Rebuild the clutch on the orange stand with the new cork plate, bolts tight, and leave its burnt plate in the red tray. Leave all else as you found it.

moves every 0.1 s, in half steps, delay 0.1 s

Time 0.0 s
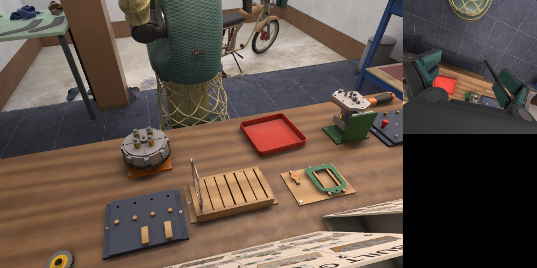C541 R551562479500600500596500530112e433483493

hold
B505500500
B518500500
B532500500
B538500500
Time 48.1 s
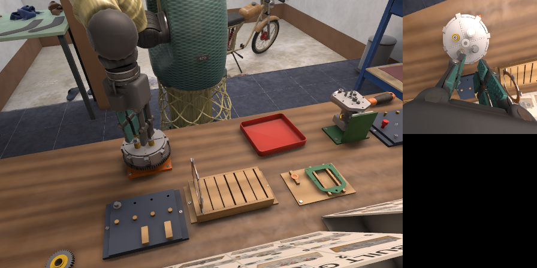C541 R460597368500600500591500459028e401497463

R515494533501610501500e579450543
R514500528500596500500
R511510523500576500500
R504510513501544499500
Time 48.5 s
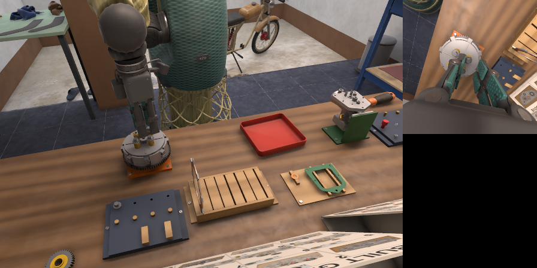C541 R463598374500600500537500407028e417487472

R501506504
R499502501500502500500
hold
hold
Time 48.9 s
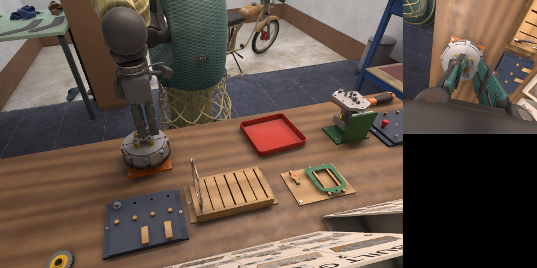C541 R463599375500600500524500403028e422485473

hold
R501514499500500500487
R501528499
R500532500
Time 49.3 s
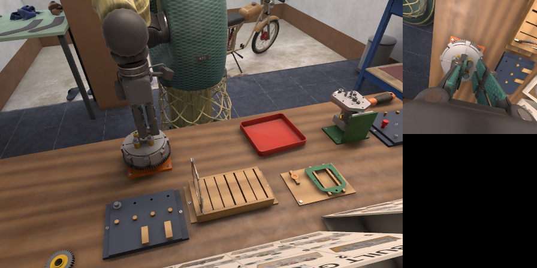C541 R463601375500600500525500403016e422485473

R500526500e497508489
R500514500
hold
hold
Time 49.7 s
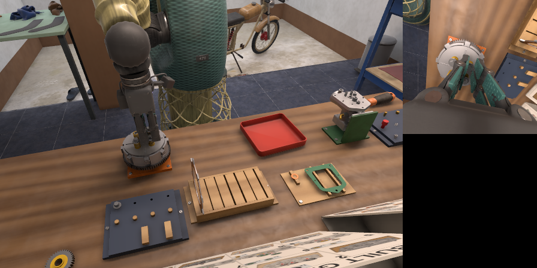C541 R463605375500600500525500403015e422487471

R501498501500500500485
hold
hold
hold
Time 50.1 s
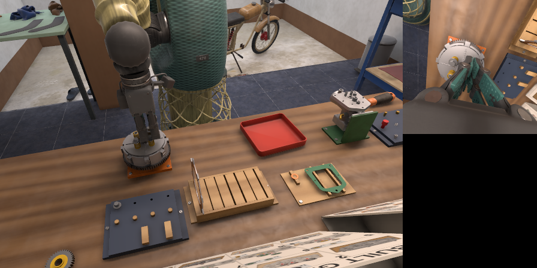C541 R463605375500600500525500403001e422487471

hold
hold
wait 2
R500498500500484500500
R500498500500464500500
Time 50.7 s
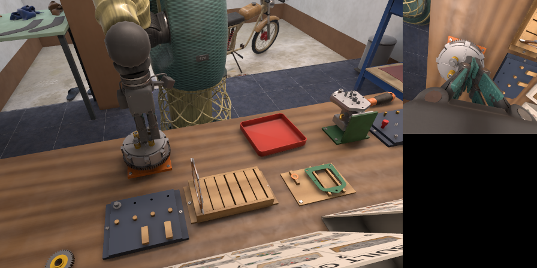C541 R463605375500600500526500403001e422487471

R500498500500444500500
R500498500500428500500e438522483
R500500500500408500500
R500500500500392497500
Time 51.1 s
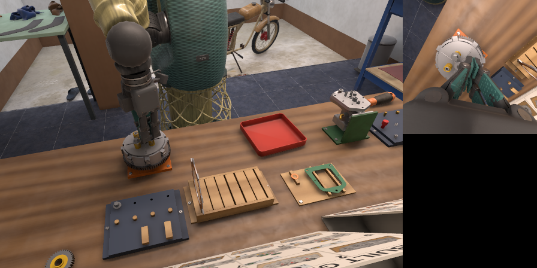C541 R463605375499600500567501426001e414490468

R500500500500386497500e415546474
R501500501501386499500
R501500501501386499500e428552473
R501500501499386499500
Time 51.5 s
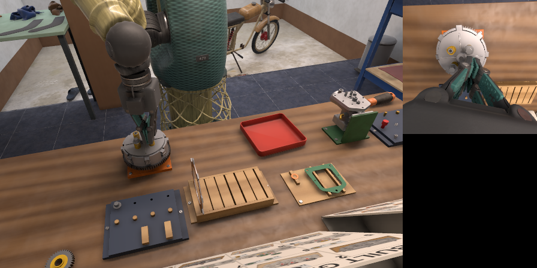C541 R463605375499600500600501502000e397499463

R500500500499384499500e438554474
R500500500501384499500
R500500500501388499500e452552477
R501500501499390499500
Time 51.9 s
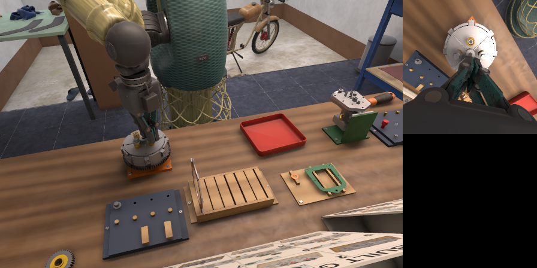C541 R463605375500600500563500578000e384510457

R501500501499390499500e463546480
R501500501500390500500
R500500500501390499500e470544482
R501500501501392499500
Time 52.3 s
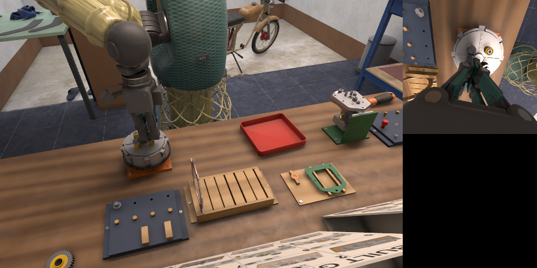C541 R463605375499600500485500599000e376519453

R501500501500392497500e475540486
R501500501500394497500
R501500501501394499500e480538486
R501500501500394500500
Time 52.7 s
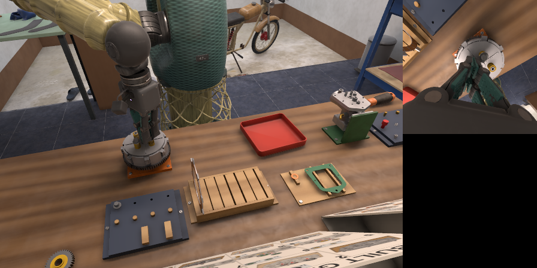C541 R463605375500600500418500558000e371528450

R501500501500400500500
R501498501501410499500e487530490
R500498500501424499500
R500500500500444500500
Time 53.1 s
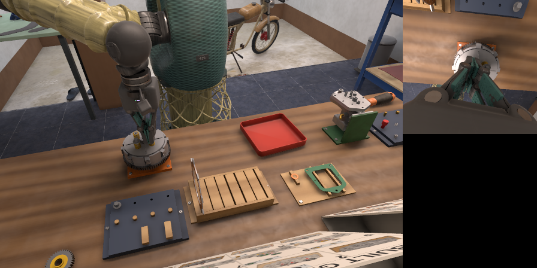C541 R464605375500600500401500490000e368534448

R500500500500464500500
R500500500500482500500
R500500500500494500510
R500500500500500500509
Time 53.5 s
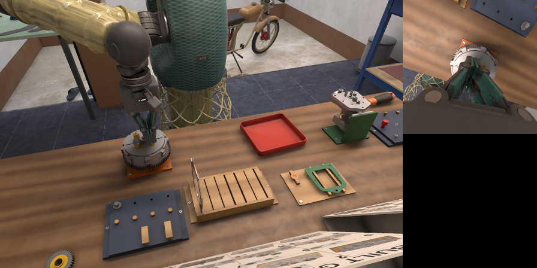C541 R463605375500600500406500467002e368536447

hold
hold
R501494501500512500500
R501486501500544500500
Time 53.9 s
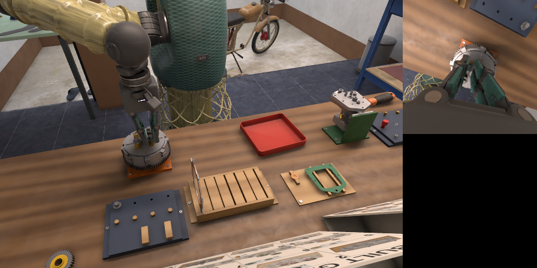C541 R463605375500600500405500468015e368536447

R501482501500574500500e506480508
R501488501500592500500e508478509
R500498500500602500500e513472510
R503500500501606501500
